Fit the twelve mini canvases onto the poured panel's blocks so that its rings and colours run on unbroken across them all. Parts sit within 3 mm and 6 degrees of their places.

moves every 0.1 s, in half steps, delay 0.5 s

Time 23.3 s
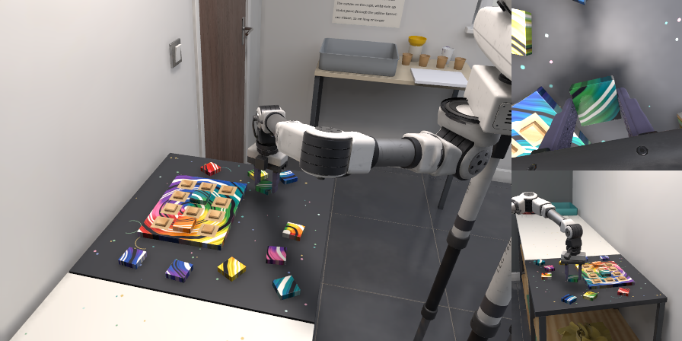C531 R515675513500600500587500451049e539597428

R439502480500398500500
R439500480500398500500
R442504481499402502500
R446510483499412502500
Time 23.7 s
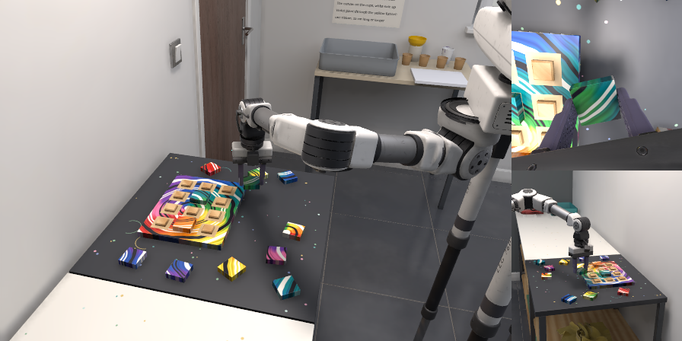C531 R503670509500600500599500517049e540593429

R461518489500434500500
R475522492500458500500
R488520496499480502500
R496514498
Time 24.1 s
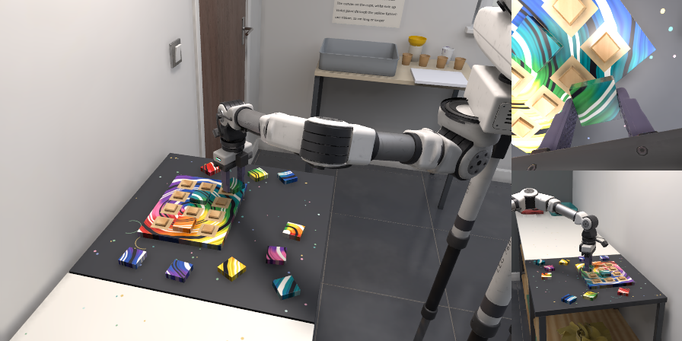C531 R490670505501600500561500580049e539592431

R500508500
hold
hold
hold
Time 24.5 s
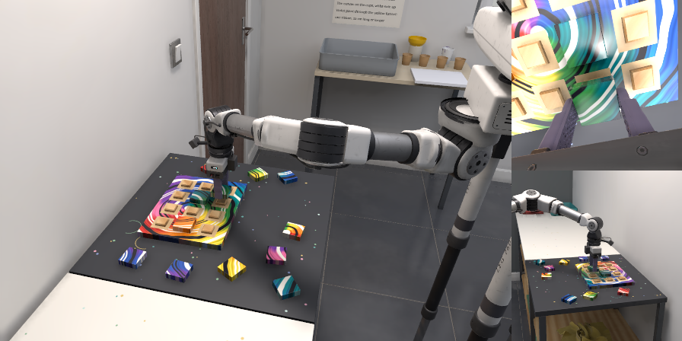C531 R483674502500600500522500598049e538594434

R502510501
R504520502500502500500
R504522502
R500518500
R500514500
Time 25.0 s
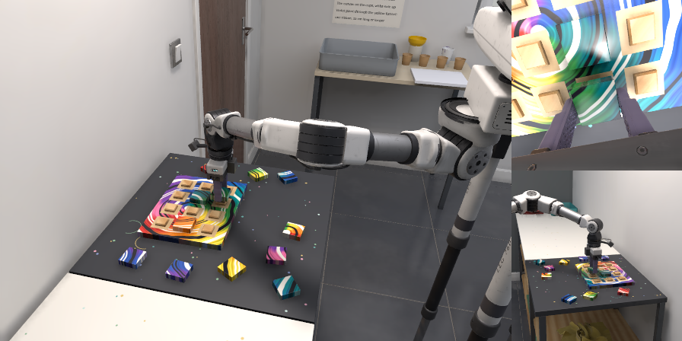C531 R482675502500600500521500598049e538595434

R500512500
R500510500
R500508500501500498506
hold
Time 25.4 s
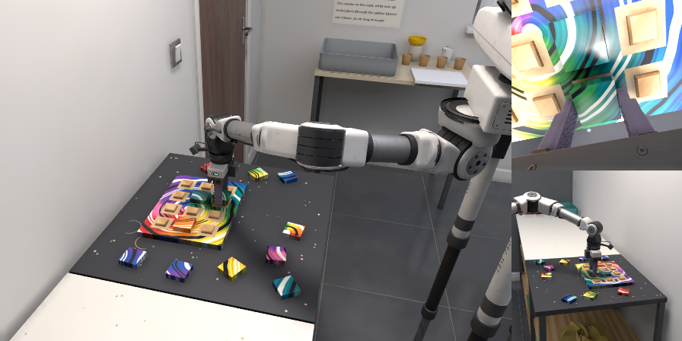C531 R483679503500600500522500597049e538596434

hold
hold
hold
hold
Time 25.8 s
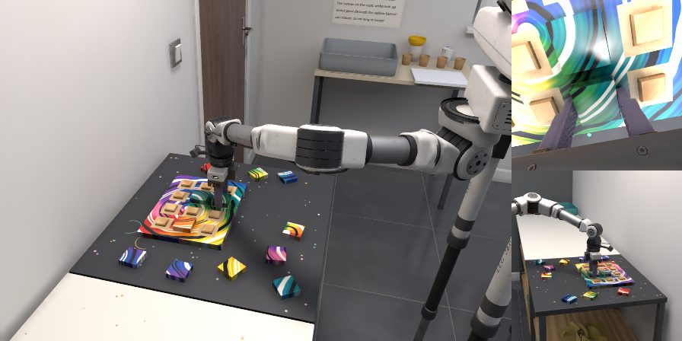C531 R483681503500600500522501597049e537598434

R500496500
R500480500
R503460499
R514458491
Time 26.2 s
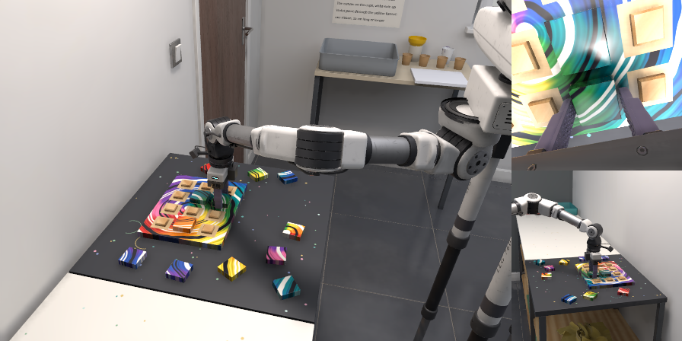C531 R483682503500600500522500597055e537598435

R529466483500502500515
R558478467500506500500
R584482451500508500500
R601490440500508500500
R609494437500508500500e556470414
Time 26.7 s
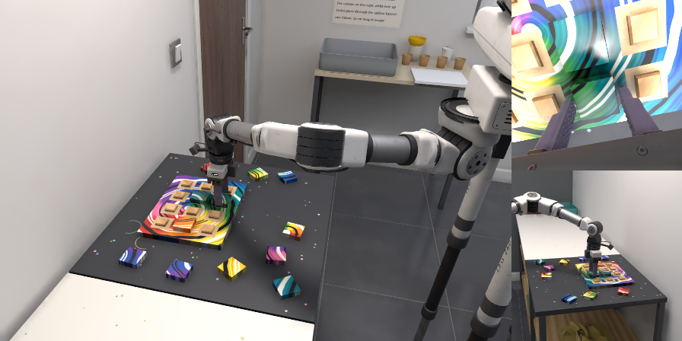C531 R483678503500600500522500598055e538596434

R612498436500510500500e559478416
R610502435499510497500e559506411
R606506438499508497500e560512419
R596512444501508498500e560504432
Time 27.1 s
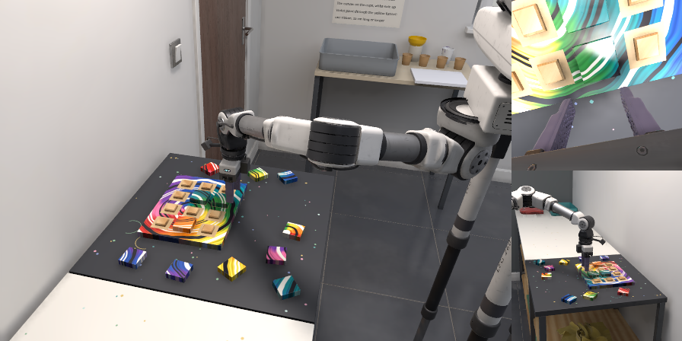C531 R494672496500600500526500597064e543589424

R571516458500506500500e546498454
R544520476500504500500
R522520489
R507514495
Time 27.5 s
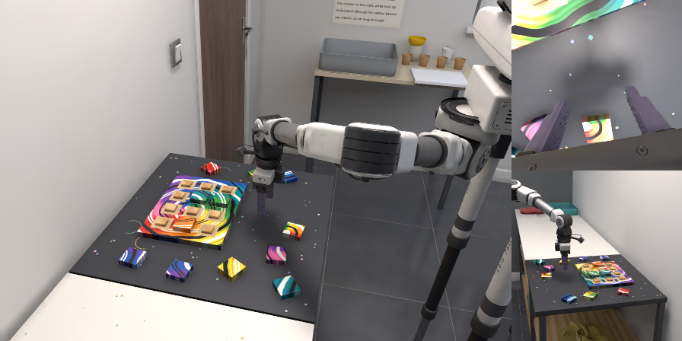C531 R518671483499600500532500595070e556585405

hold
R499502502
hold
hold
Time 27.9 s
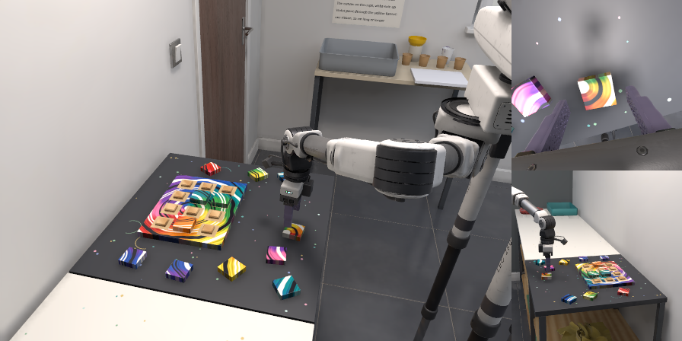C531 R533674474499600500536500593070e566585395

R501516498
R503532499
R502542501
R500540500
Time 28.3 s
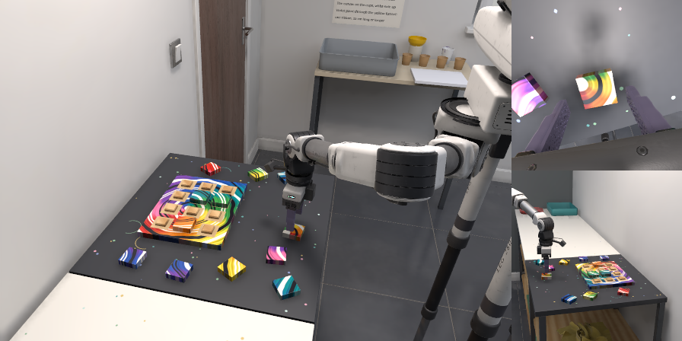C531 R534676474500600500536500593070e566586394

R500530500
R500516500500500500478
R500506500
hold
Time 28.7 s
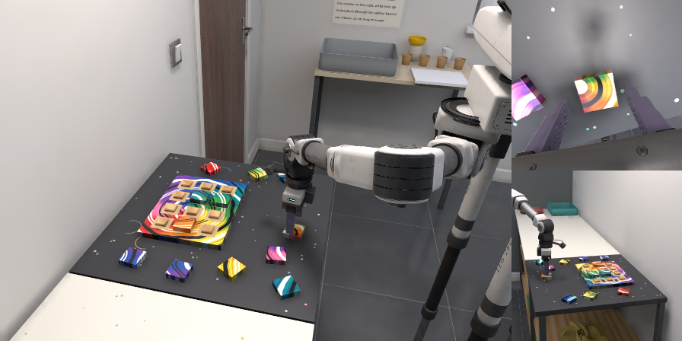C531 R535679474500600500536500593070e565588395

hold
hold
hold
hold
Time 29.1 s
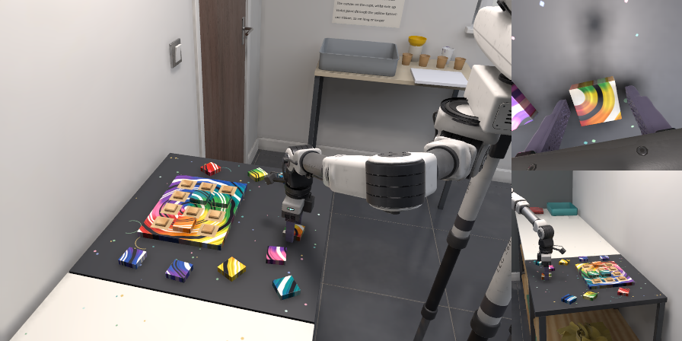C531 R535686474500600500536500593070e563592395

hold
R500498500
R500486500
R497468501500502500500
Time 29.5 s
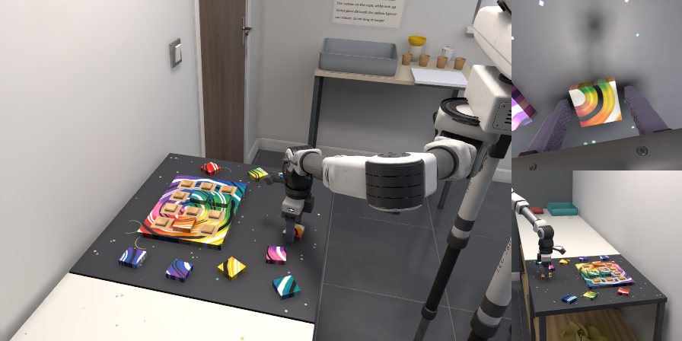C531 R535686474500600500536500593059e563592395

R485450503500510500500
R467440508500520500500
R434446515498538499500
R405458523500554500500
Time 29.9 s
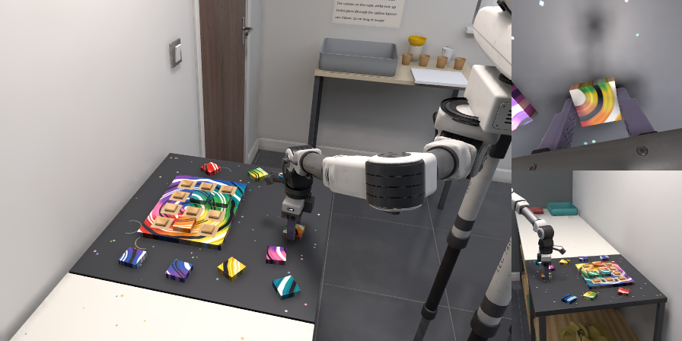C531 R535686474500600500536500593049e563592395

R386476529500564500500
R377488529500570500500
R374496530500574500500
R374500530500574500500
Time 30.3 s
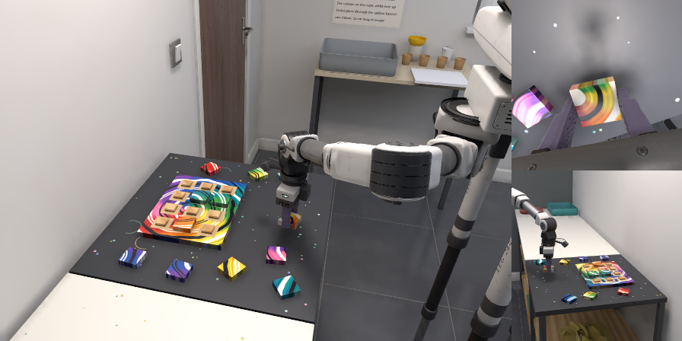C531 R530675475500600500546500589049e564587396

R374502530500572500500
R374504530501572503500
R380508528501568503500
R390514526499562502500
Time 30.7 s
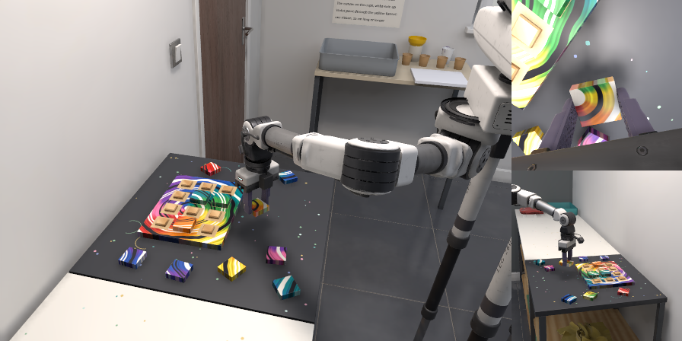C531 R505670480500600500582500558049e555590405

R417520520499548502500
R449524512499530502500
R476520503501514503500
R493516501
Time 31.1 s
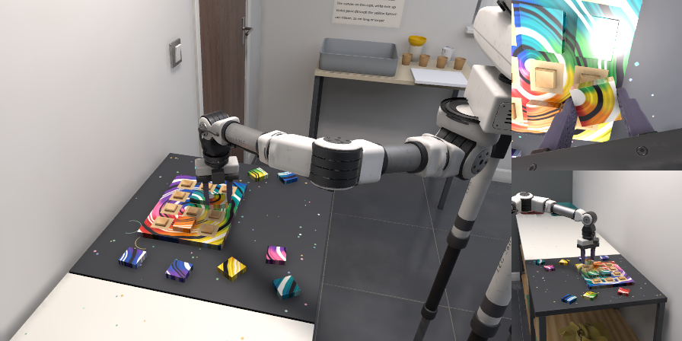C531 R479670486501600500600499509049e543598420

R498508499
hold
hold
R500500500
